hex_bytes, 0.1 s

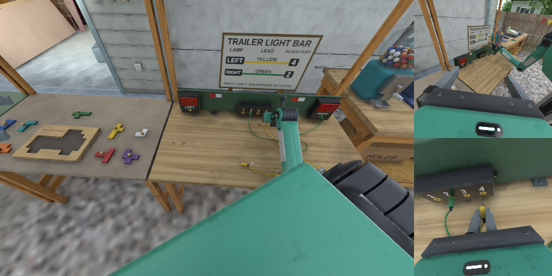R 341 606 643, -1 74 68, 100 2 -2, 13. L -447 231 251, 81 23 54, 53 9 -84, 110. Base. Camera 663, 0 77 64, 100 0 0

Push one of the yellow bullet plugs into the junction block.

81780581D7D27F7837FFF800800800800800800000800800800
